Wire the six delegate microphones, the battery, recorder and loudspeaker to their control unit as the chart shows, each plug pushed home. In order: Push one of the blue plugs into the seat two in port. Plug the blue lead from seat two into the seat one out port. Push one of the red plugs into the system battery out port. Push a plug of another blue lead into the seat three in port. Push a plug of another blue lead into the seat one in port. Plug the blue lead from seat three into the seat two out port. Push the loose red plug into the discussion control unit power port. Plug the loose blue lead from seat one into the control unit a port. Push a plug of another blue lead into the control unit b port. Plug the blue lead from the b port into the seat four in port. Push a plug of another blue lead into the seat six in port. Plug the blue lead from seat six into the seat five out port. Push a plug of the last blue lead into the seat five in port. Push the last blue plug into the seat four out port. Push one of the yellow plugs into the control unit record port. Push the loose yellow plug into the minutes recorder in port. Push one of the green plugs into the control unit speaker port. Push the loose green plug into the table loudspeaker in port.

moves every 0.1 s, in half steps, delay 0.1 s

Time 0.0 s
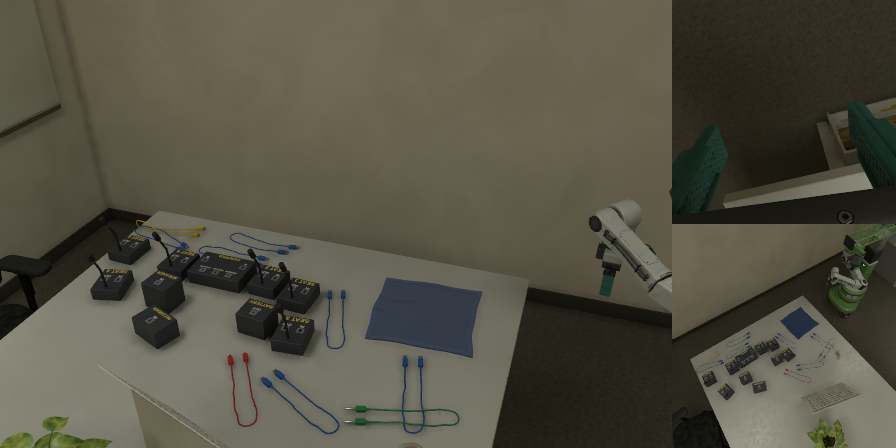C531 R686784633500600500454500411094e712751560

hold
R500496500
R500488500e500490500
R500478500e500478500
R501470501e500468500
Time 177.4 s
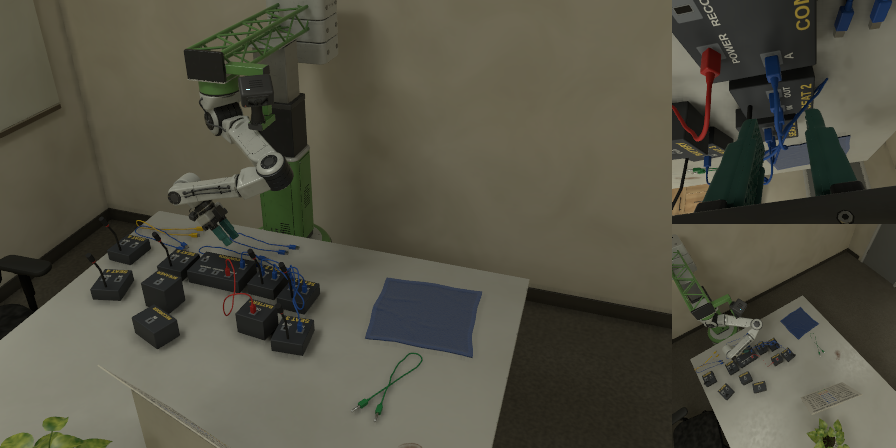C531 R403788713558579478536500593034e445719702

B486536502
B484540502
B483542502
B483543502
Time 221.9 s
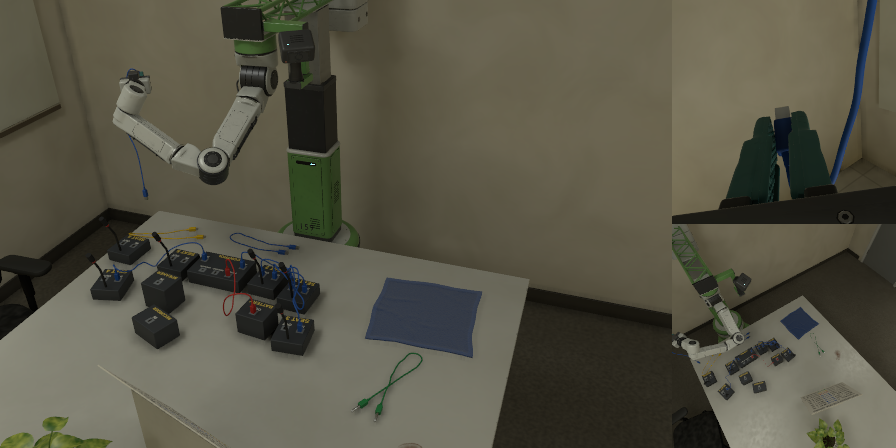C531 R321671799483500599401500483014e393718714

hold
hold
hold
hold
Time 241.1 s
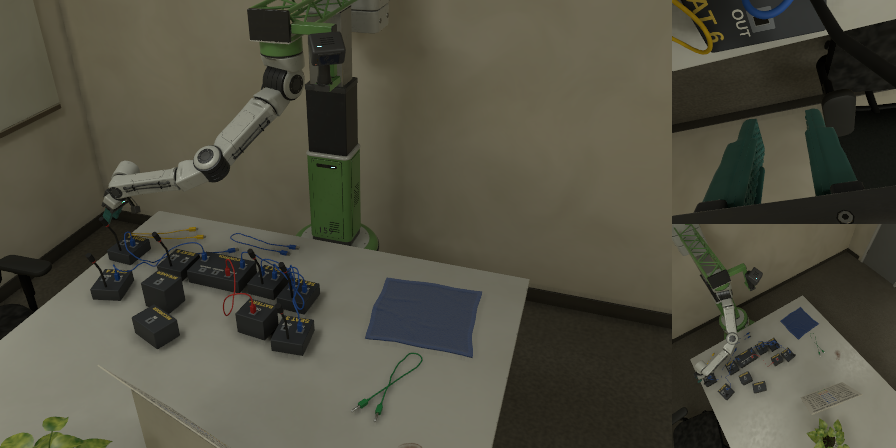C531 R284789757452585521460500408034e390722725

hold
hold
R524486499496498490500 B500500500
R552476497492494480500
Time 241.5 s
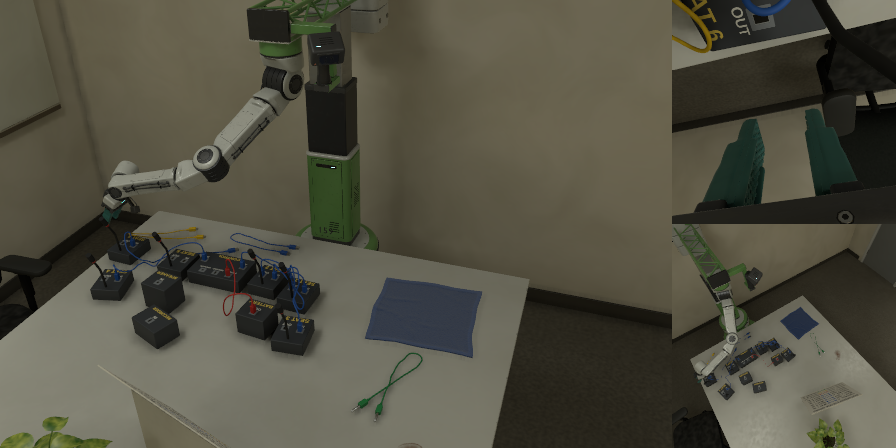C531 R284789758453586520460500408034e390722725

R584484492488490467500
R611502491486486456500e504470472
R623514490483484450500e499472479
R628520492483486447500
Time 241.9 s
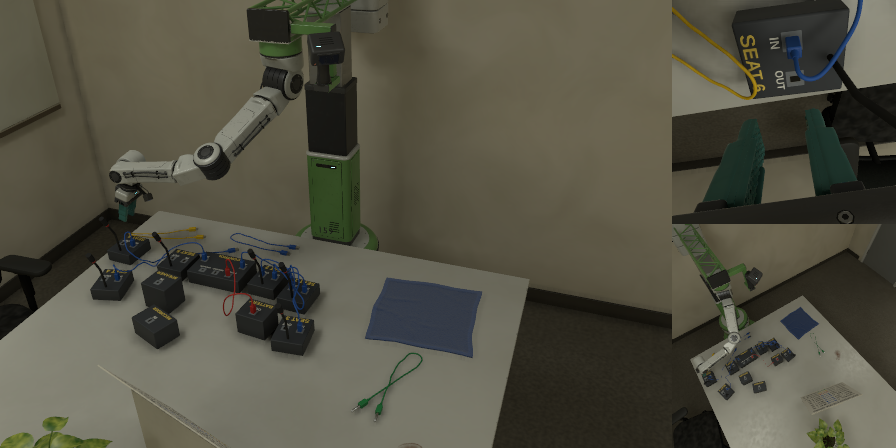C531 R303787756475596509467500405034e392716719

R627524495486486447500
R627526495486484447500
R627528495487484446500e501506504
R626530496490486446500e503512506
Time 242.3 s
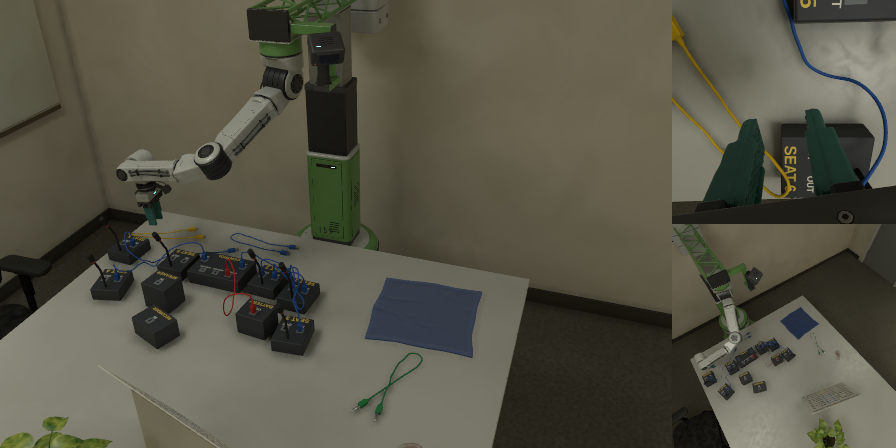C531 R329792755511599497478500402034e393715717

R623532496491486447500e508522509
R622532497491484447500e514532512
R620534499494484448500e517536515
R620538499496486449500e512530513
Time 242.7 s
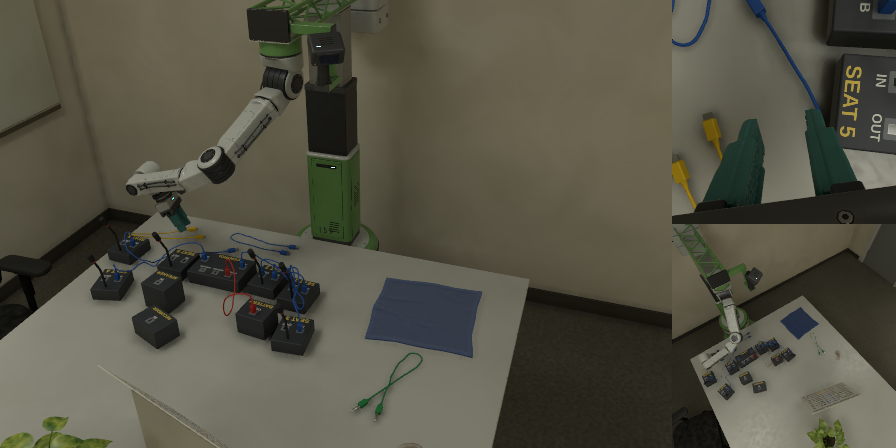C531 R355799754547588495489500401034e395720719

R617540499497486450500e508526514
R608542500497486453500e500520517
R581544501499490465500e498522521
R550538500501494477500
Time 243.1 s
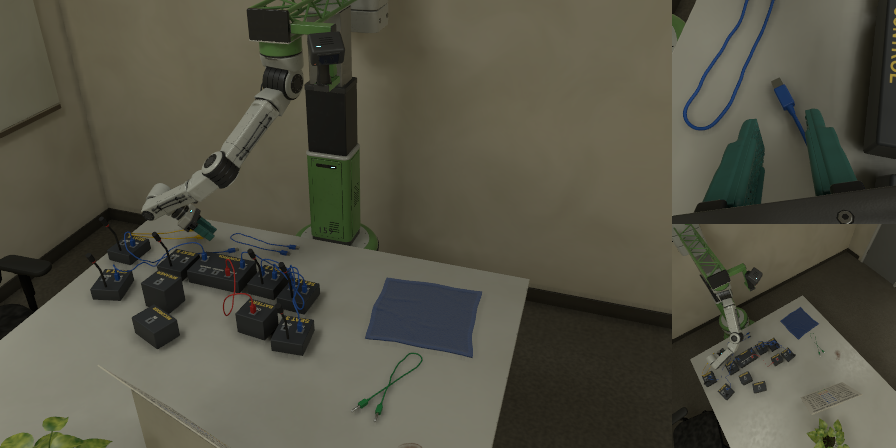C531 R376807754572570498498500400034e397725721

R523522501500498489500
R508508500
R500500500500500500500
R500500500
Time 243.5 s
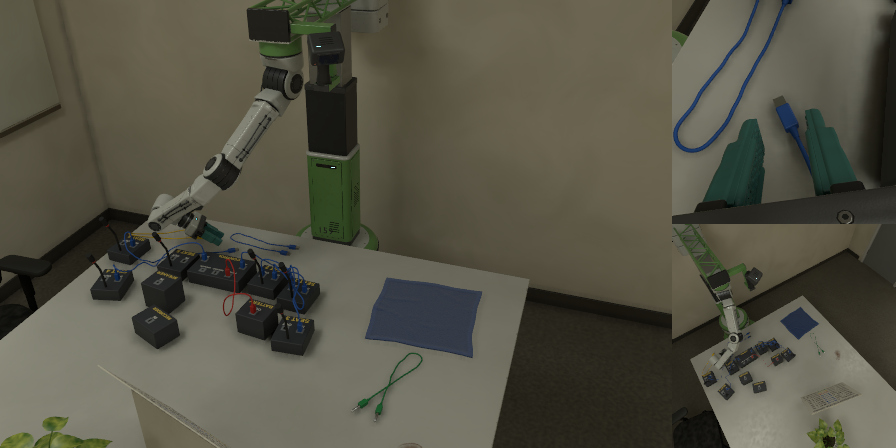C531 R383812754579561500500500400034e397729725

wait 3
R500500500
hold
hold
R524524499500492500503
R545546498500484500500
R544546500500488500500
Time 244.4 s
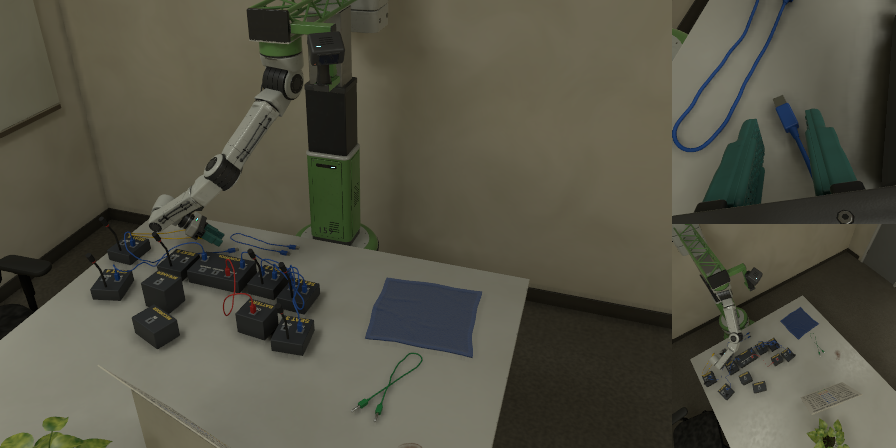C531 R384814754579562502503500400034e399730724

R527532502
R513522502
R506516500
hold
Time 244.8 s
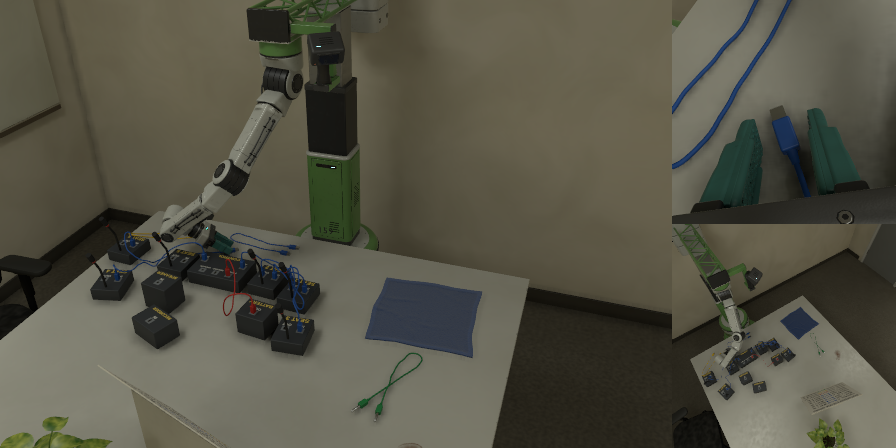C531 R391822754579562506508500400037e404734725

hold
R500502500500500500463
hold
hold
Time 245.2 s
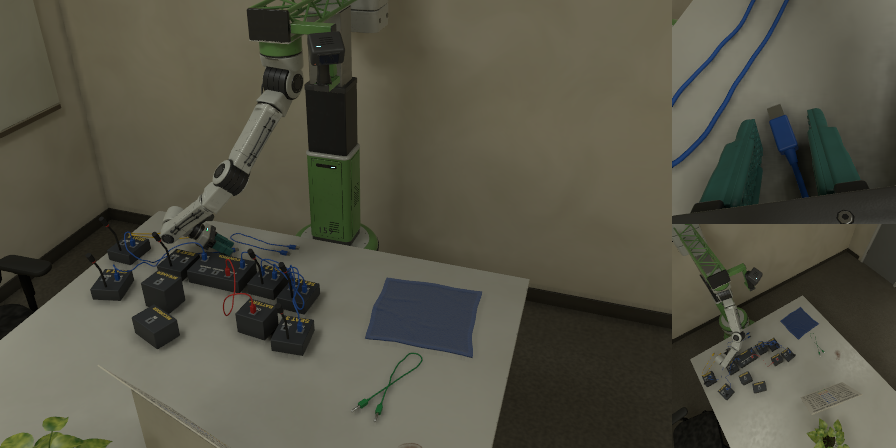C531 R391823754579561506508500400037e404735725

hold
hold
hold
hold
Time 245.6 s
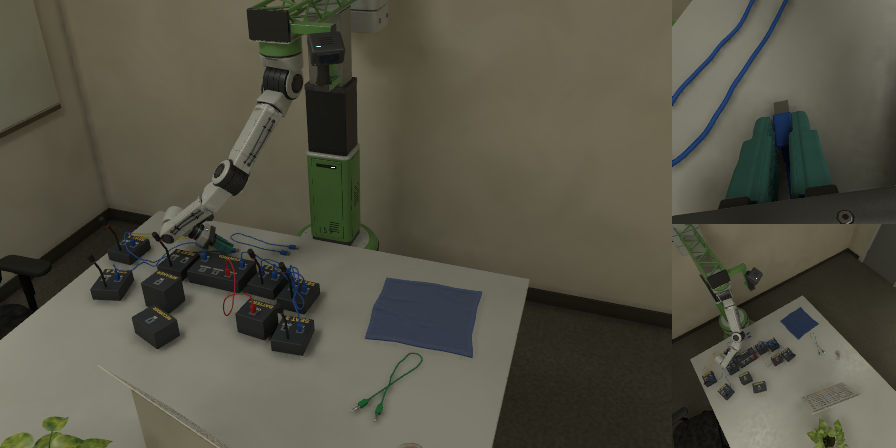C531 R391823754579561506508500400014e404735726

hold
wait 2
R492474500500500503500
R479444498500500506500e499468467
R462414489498504513500e497448450
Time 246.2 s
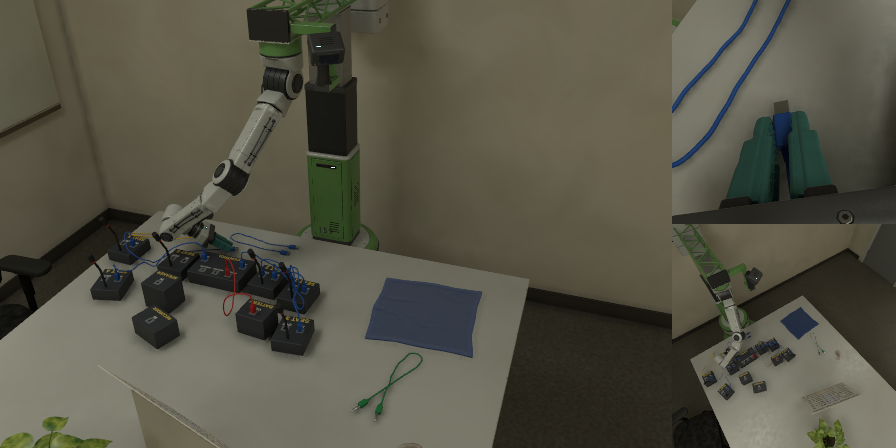C531 R390819754578563506508500400014e404734724

R451402483498506521500e503438442
R443402475499510534500e511430437
R439410467500514544500e520428437
R439428465502516551500e531434440
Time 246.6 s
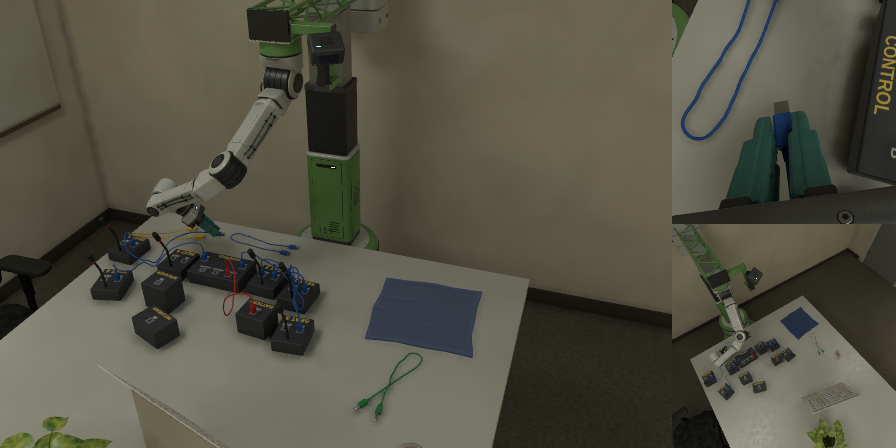C531 R379800749564577501502500400014e405721712

R439446465502516554500e541444447
R443462466503516555500e553458455
R446472466506518555500e563470459
R448482469509518555500e574482465
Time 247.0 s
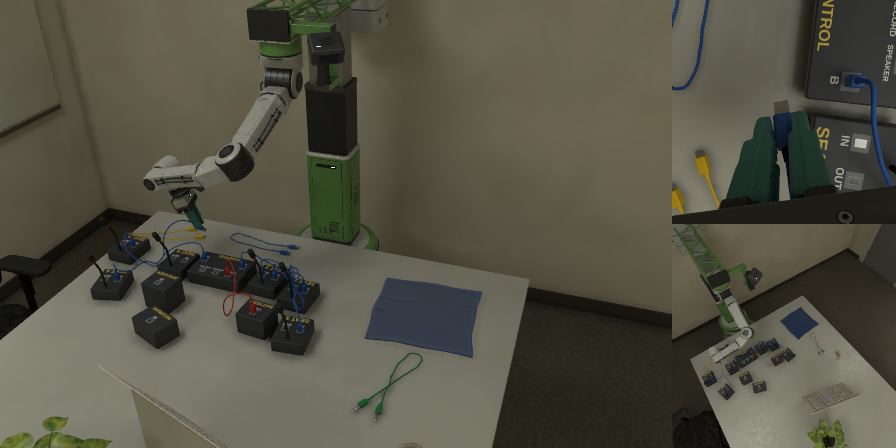C531 R368790743534594497491500400014e413709701

R450486470509516555500e581494472
R453494471510516557500e590508481
R454502472513516557500e596522491
R454512472514518556500
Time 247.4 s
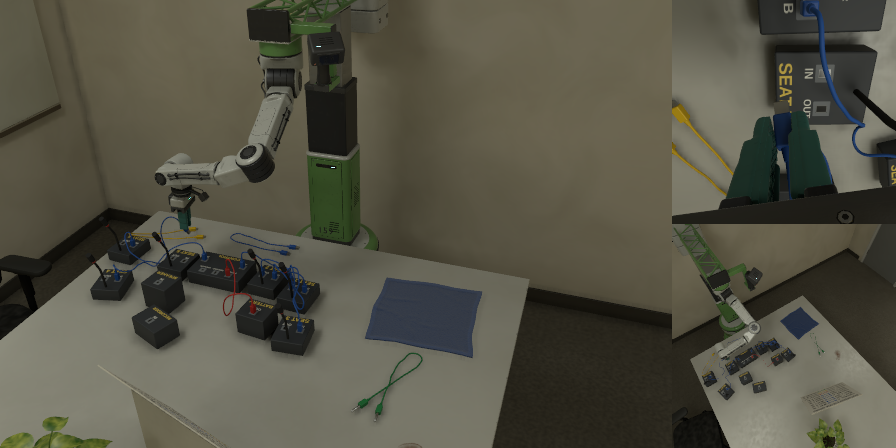C531 R357787736494600501479500402014e430707695

R457522472516518554500
R460542475518516554500
R465560478520514550500
R476566484512510536500
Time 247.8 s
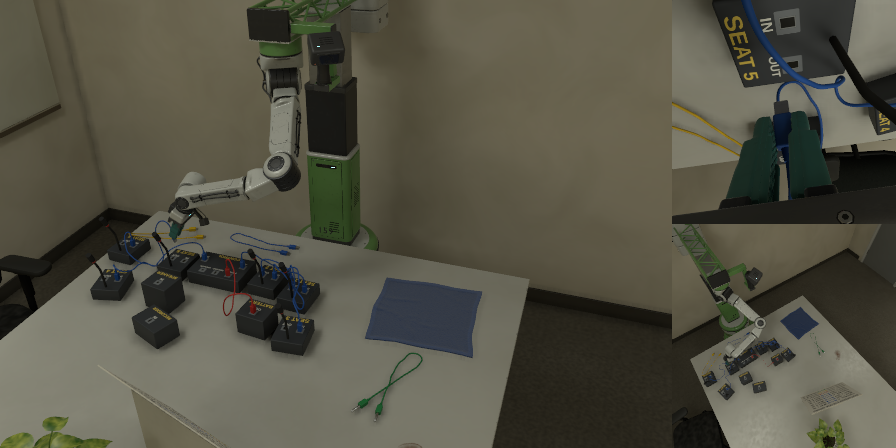C531 R348792731457589516466500406014e449717698

R488560490505504520500
R496538496e501524516
R500516500
hold
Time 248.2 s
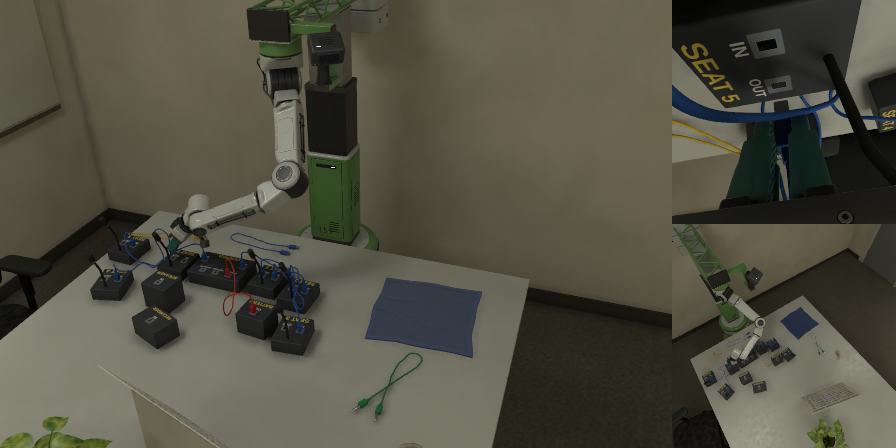C531 R344803728443579523462500408014e454727704

hold
R499510501
R499518501501502501500
R500518503
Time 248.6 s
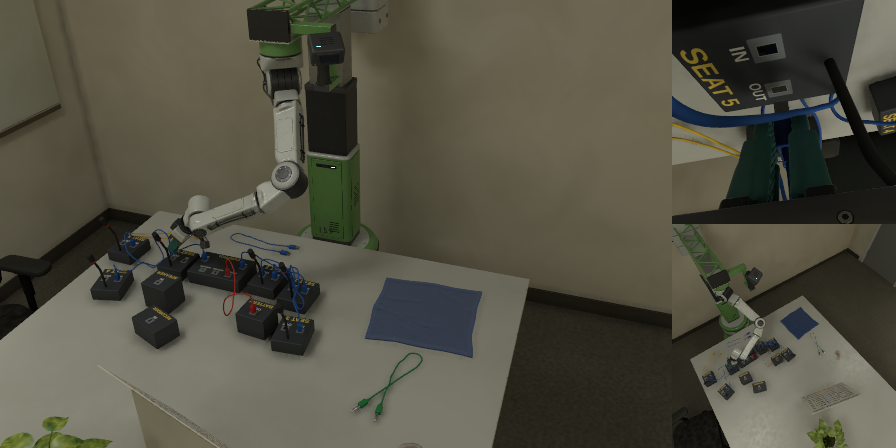C531 R344805728443579523461500408014e454728704

R500514500
R499512501
R499512501
hold
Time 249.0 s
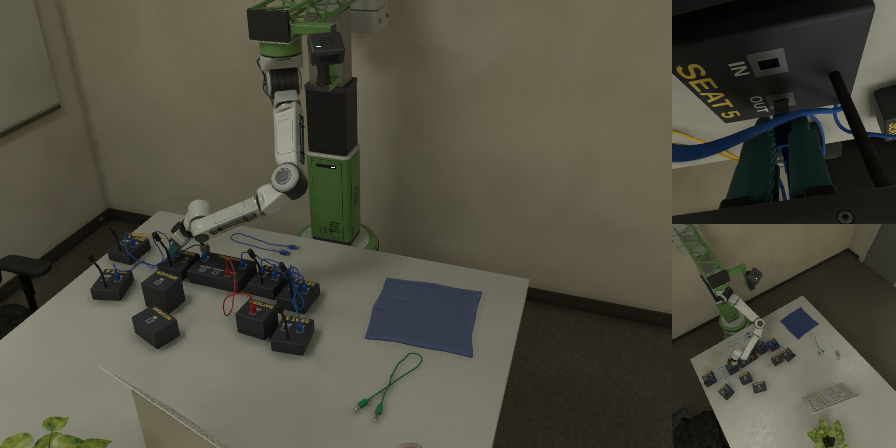C531 R344808728443579524461500408014e453730706

hold
hold
R501510501
R501518501
R501522501
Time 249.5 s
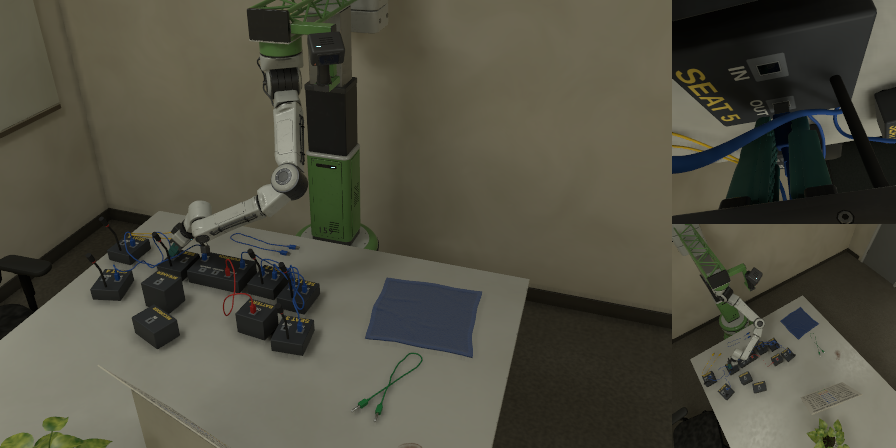C531 R344808728443579524461500408014e453731707

R500520503
R499520501500500497500
hold
hold
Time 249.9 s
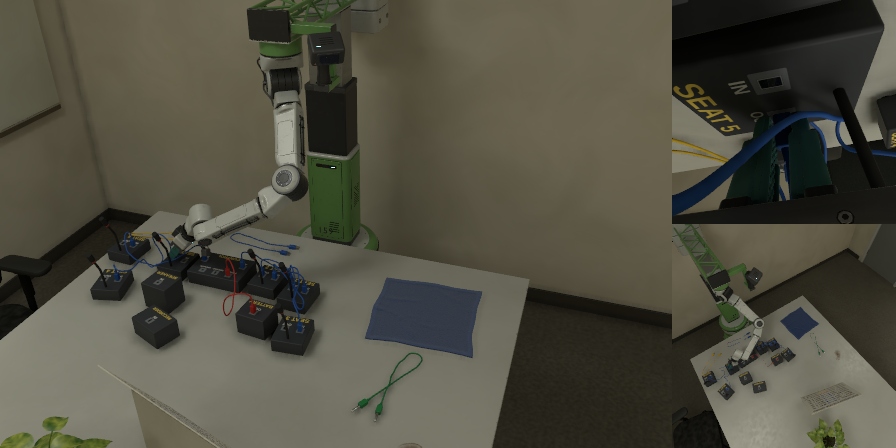C531 R344811728442578525461500408014e454732708

R501506501
R501502501499500499520
hold
hold
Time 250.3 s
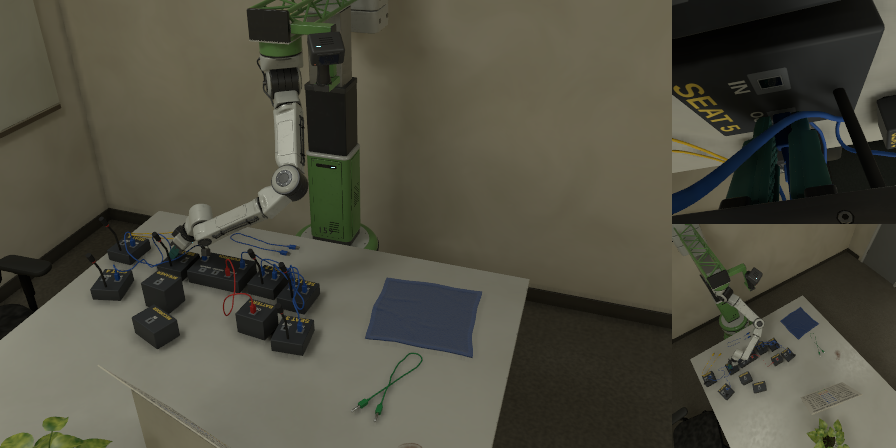C531 R344811728442578524461500408014e454732708

hold
hold
hold
R501496499
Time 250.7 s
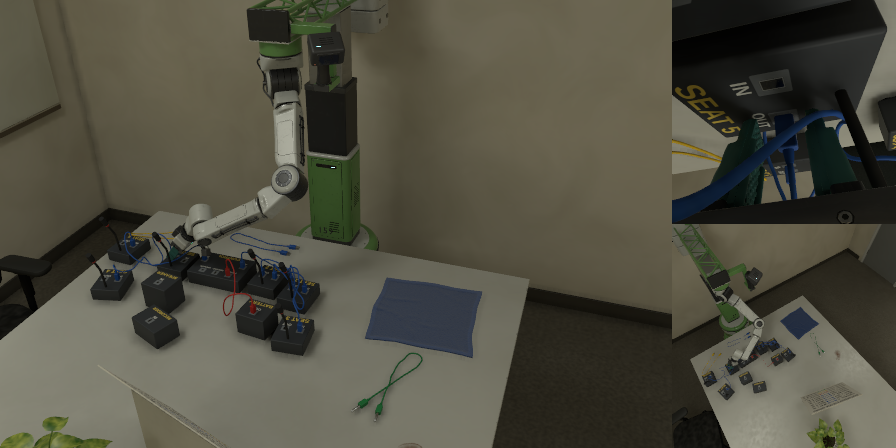C531 R344811728443578524461500408034e453732708

R507484496
R517470492e519478485
R527454488e530468480
R531442487e539462477
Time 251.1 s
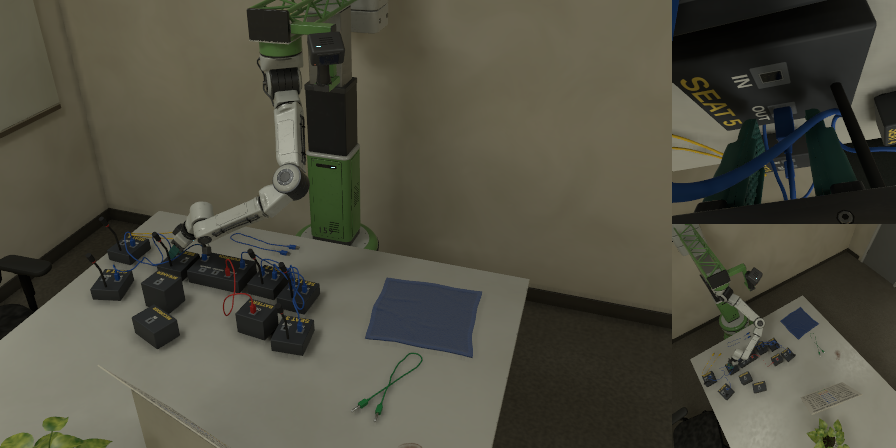C531 R345809728443578524461500408034e455730707

R531422487e542454474
R527414488e536450474
R516440493
R506478500
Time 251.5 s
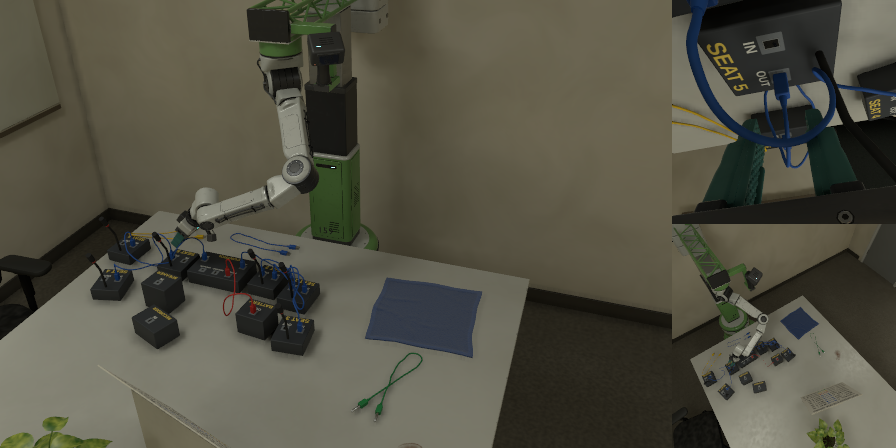C531 R352792725443579524461500408034e464720701

hold
hold
R504472502500500497500
R513444505497500491500
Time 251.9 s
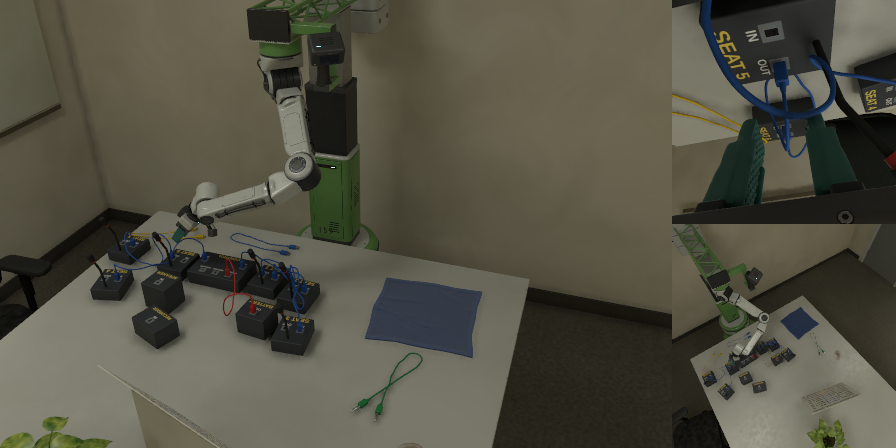C531 R353790725443578524461500408034e465719701

R535432514492500480500
R560442526487498469500
R580472534483498459500
R594506540481498451500
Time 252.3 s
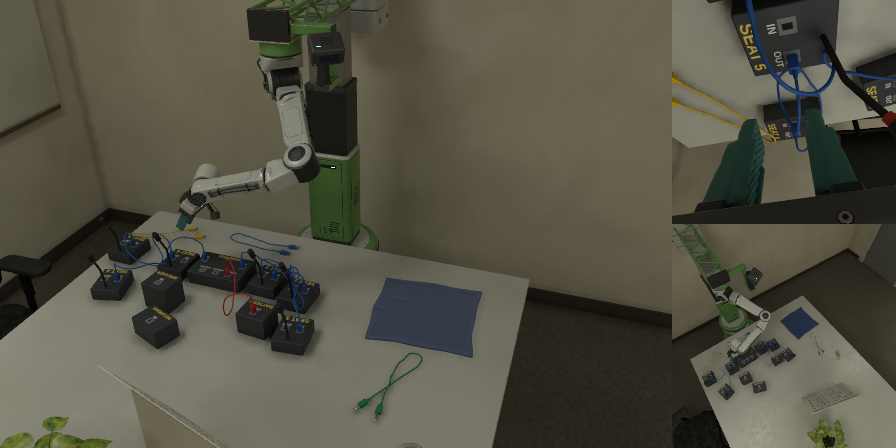C531 R360778727454587519462500408034e465707694

R601526539480498447500e444458479
R602532541480498447500
R602538541480498444500
R604542539480496444500
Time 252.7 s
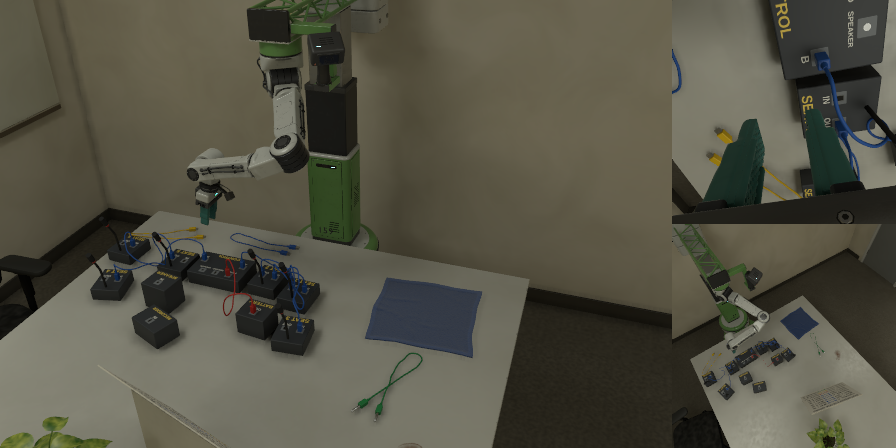C531 R381781735487599505464500407034e455698690

R604546539480496444500
R604548542482498446500
R604548542482498446500
R604550542482498446500e427562536
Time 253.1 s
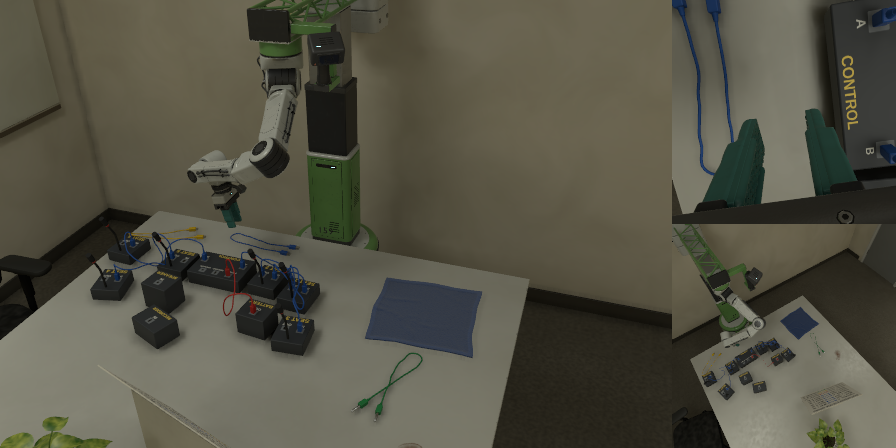C531 R402790744526596491466501406034e439703692

R602552544482498446500
R599554543482498446500
R599552543483498444500
R595548542483498447500
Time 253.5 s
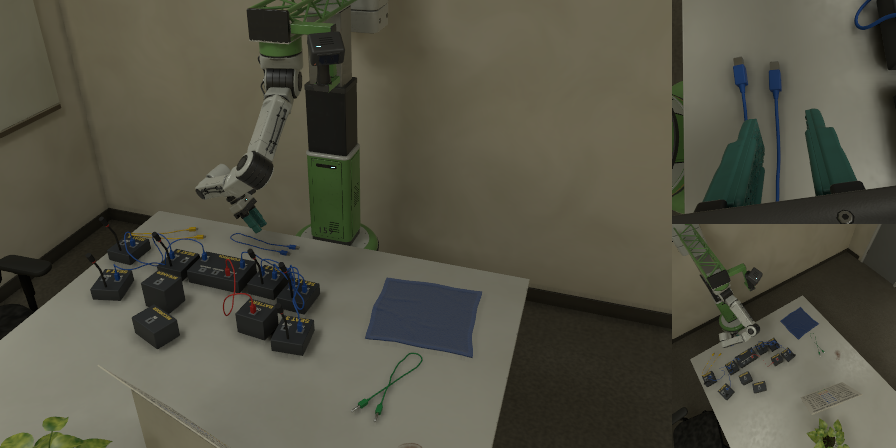C531 R424801752560578480468500405034e427718701

R573544533487498460500
R546540522492498474500
R521524510
R506508503500500497500
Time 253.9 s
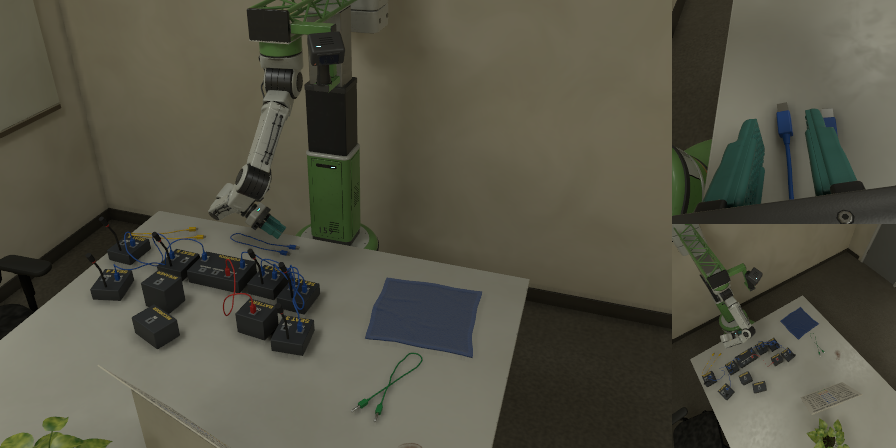C531 R438810758579556475469500405034e424733713

R500500500
hold
R504504499
R520526492499500501500
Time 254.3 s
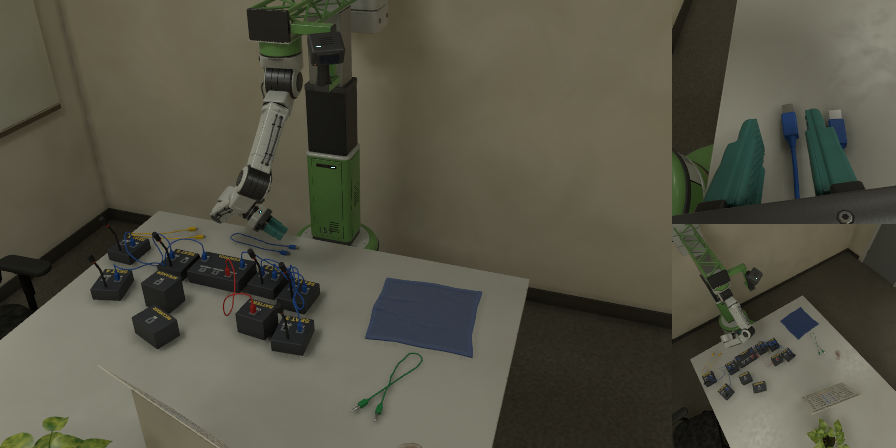C531 R440812759581553475470501405034e424734714

R537546487
R537544487
R526534492
R511522497e515512507
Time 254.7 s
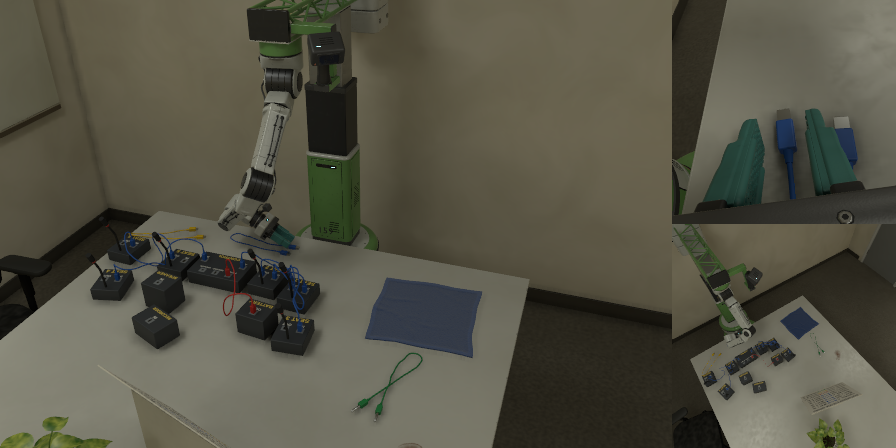C531 R447820757581553474470500405034e427736715

R504516499
hold
hold
R501502501500500500466
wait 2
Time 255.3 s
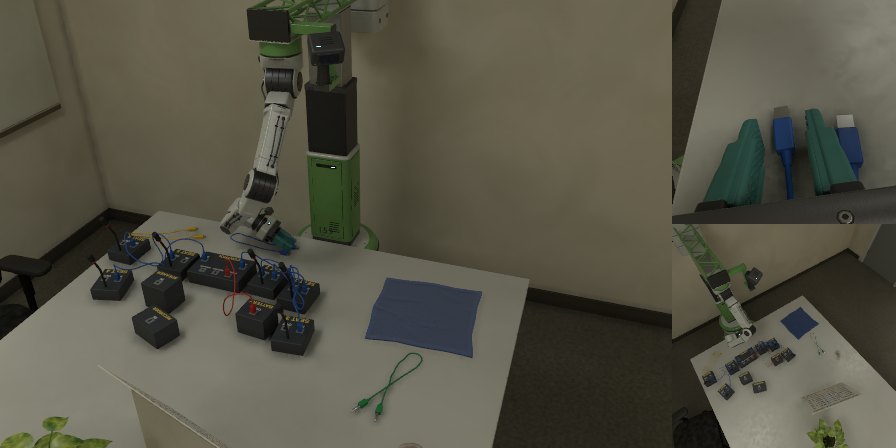C531 R448823756581553474470500405034e429738716

hold
hold
hold
hold
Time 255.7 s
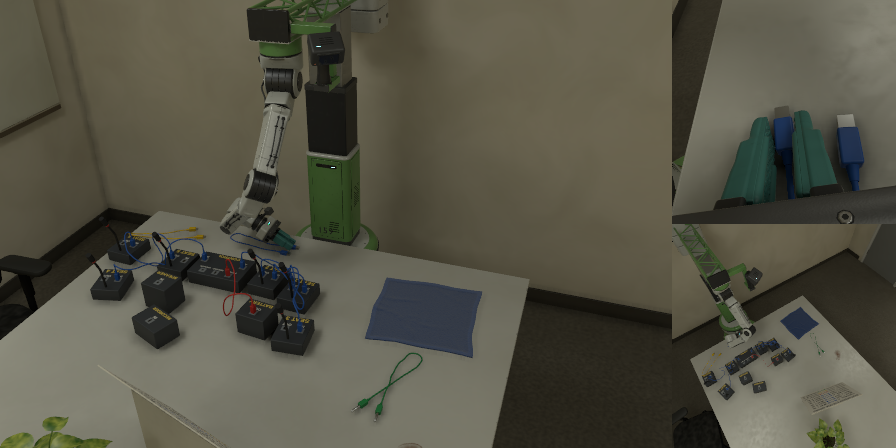C531 R447823757581553474470500405015e429738716

hold
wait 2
R487476495503500509500
R469450488505502517500
R445432477509502527500
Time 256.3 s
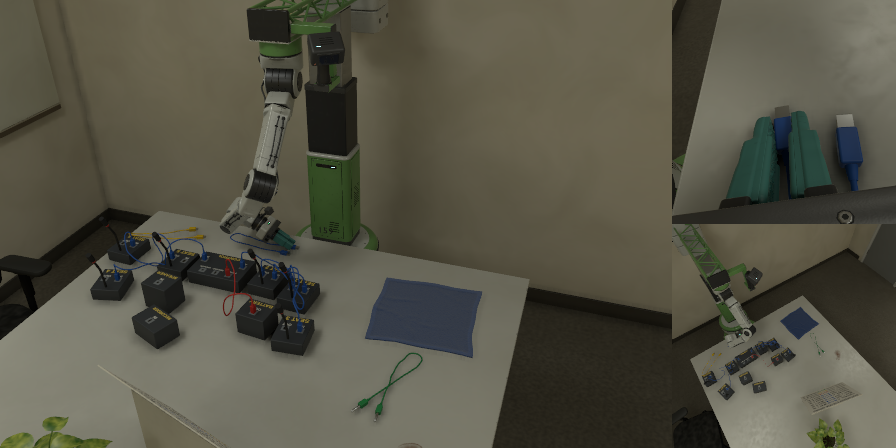C531 R447821756580555474470500405014e429737714

R424426470512502536500
R409426465515502541500
R402432464514502544500
R398438462516502546500
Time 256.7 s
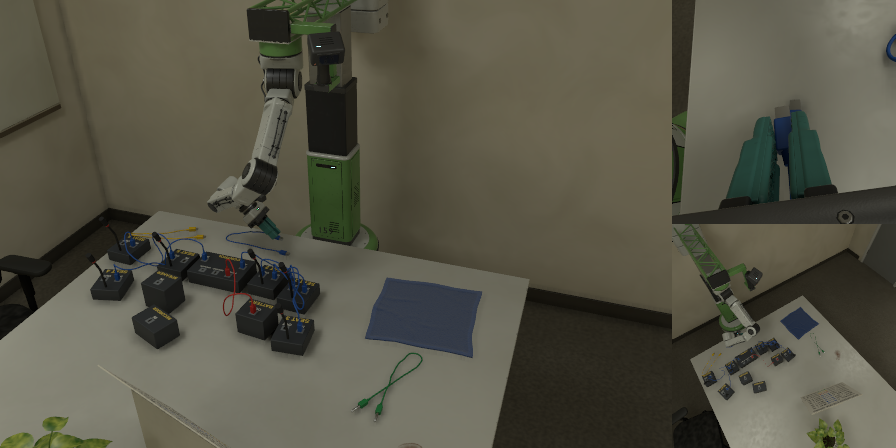C531 R434808751566572478468500405014e431721702

R395440459516504548500
R391444458519504551500
R386450459520504553500e557436473
R384454459520502553500e560450482
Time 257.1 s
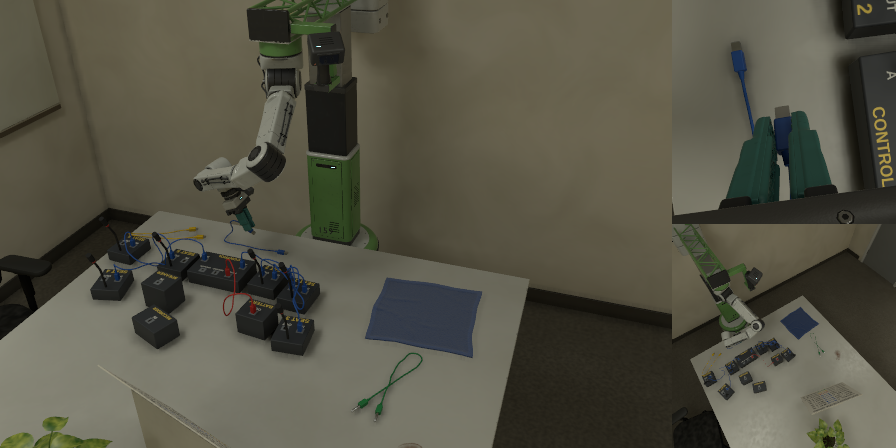C531 R409793742532594488466500406014e440704692

R381460459520502556500e565468490
R379470457520502556500e571494499
R379480457521502557500e565518510
R378500459523504556500
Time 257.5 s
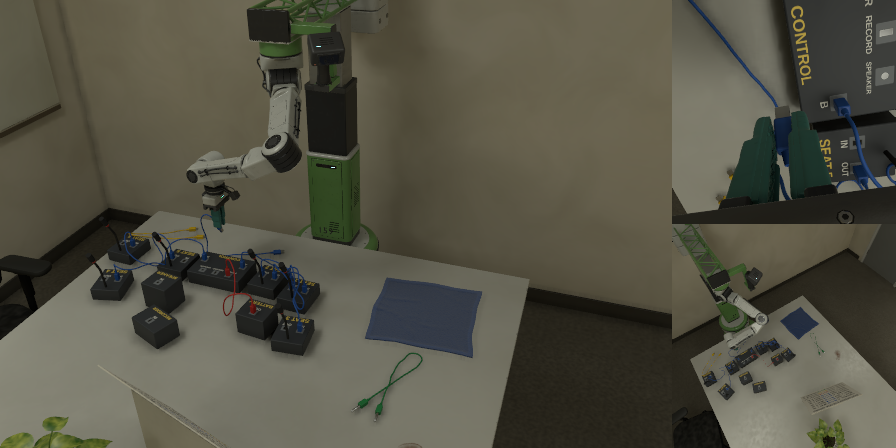C531 R384785734494600502464500407014e452697690

R385524460520504553500
R405560467517502544500
R431586474513500534500
R462588486508500520500e496572534
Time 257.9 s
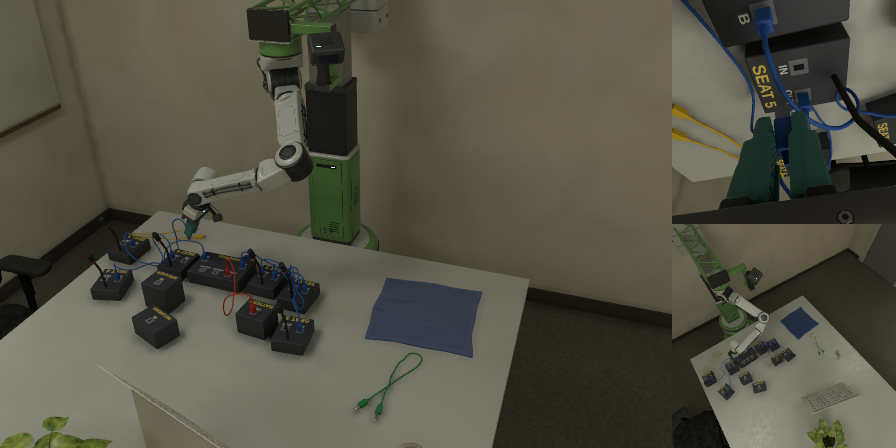C531 R361789725460590517461500408014e459709695

R485570495503498509500e492546524
R496542501
hold
R501504501500500500500
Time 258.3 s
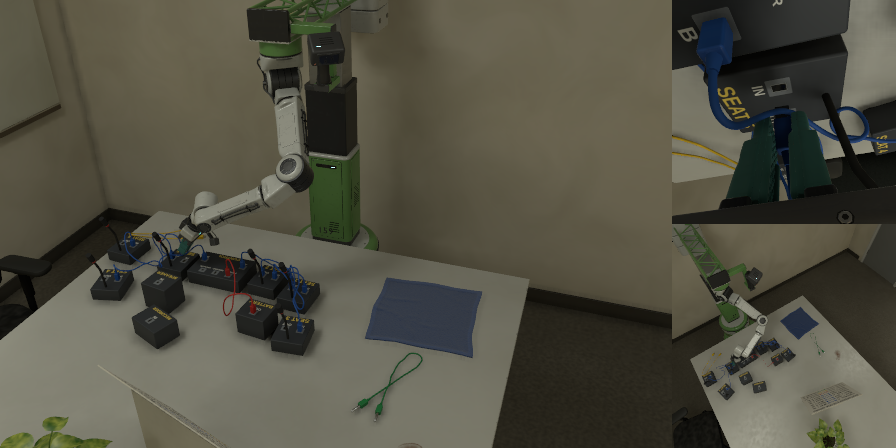C531 R355802723451585520461500408014e459720700

hold
hold
R500510500
R500518500
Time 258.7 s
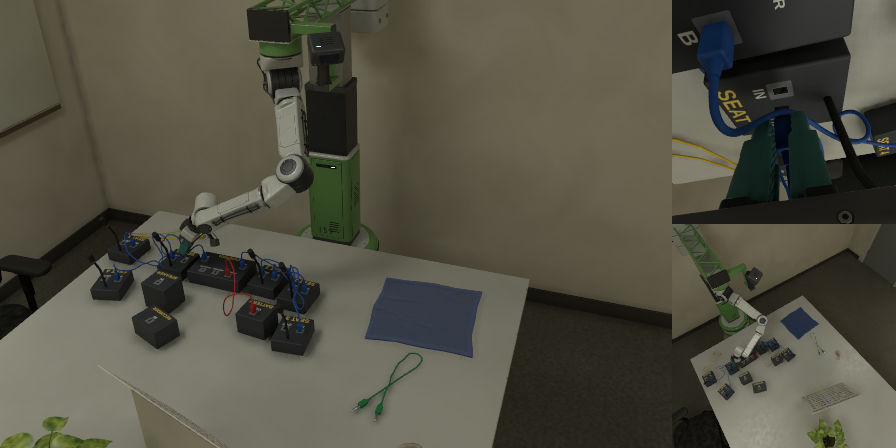C531 R355804723451585520462500408014e459720700

R500520500
R500516500
R500514500
R499512501
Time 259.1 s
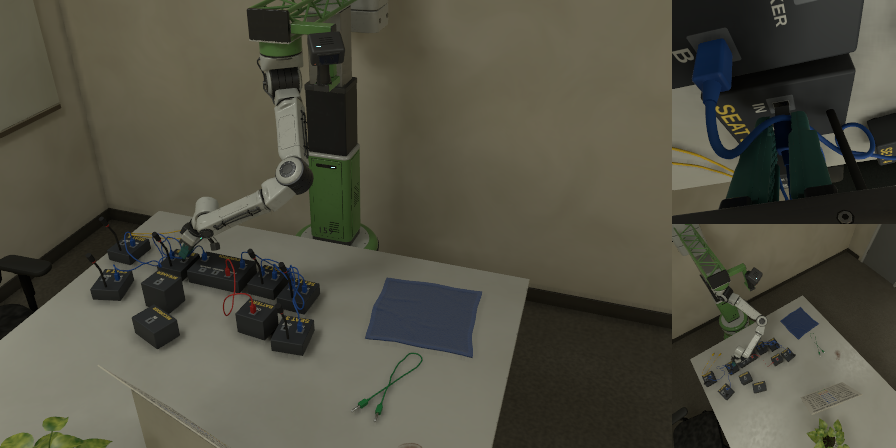C531 R355808723451585520462500408014e458722702

hold
hold
hold
R501510501
R501516501
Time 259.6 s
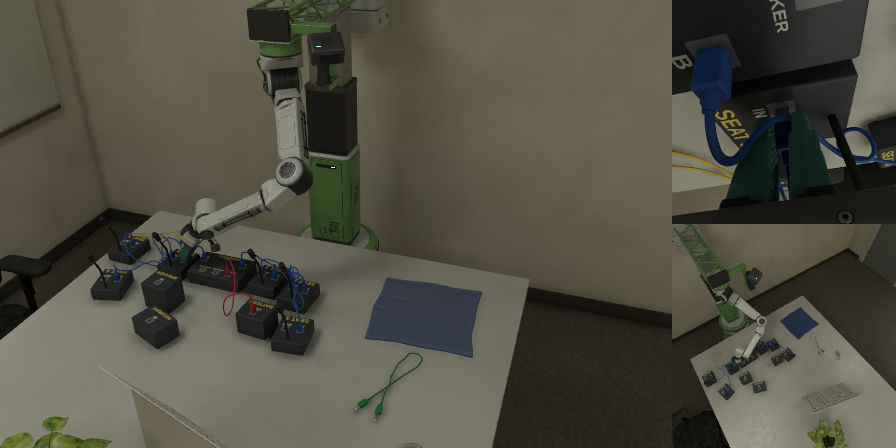C531 R355809723451585520462500408014e458723702

R500522500
R499520501
R499518501
hold
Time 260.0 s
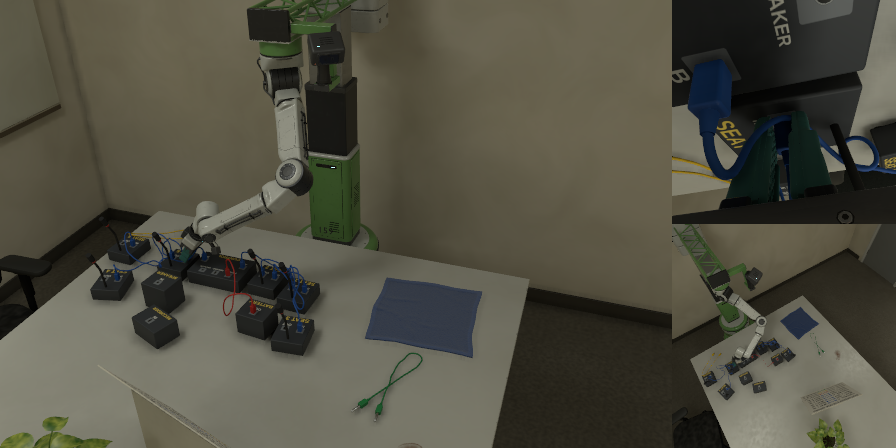C531 R355811723451585520462500408014e458725703

hold
hold
R500506500
R500502500500500500520
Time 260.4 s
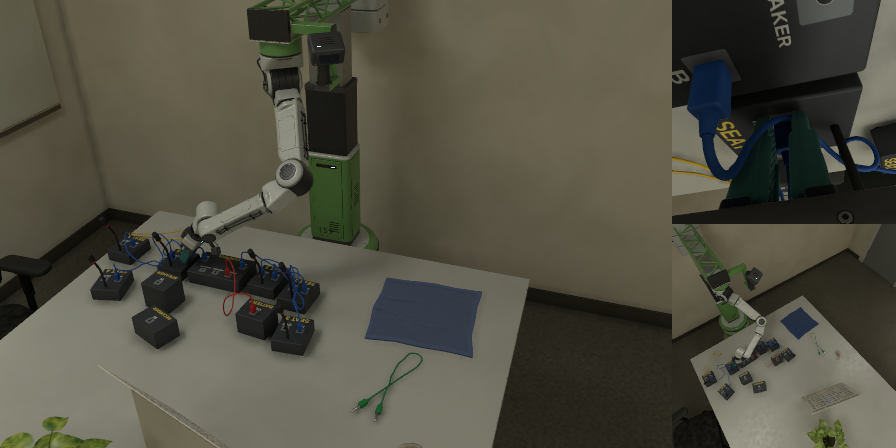C531 R355811723451585520462500408014e458725703

R500500500
hold
hold
hold
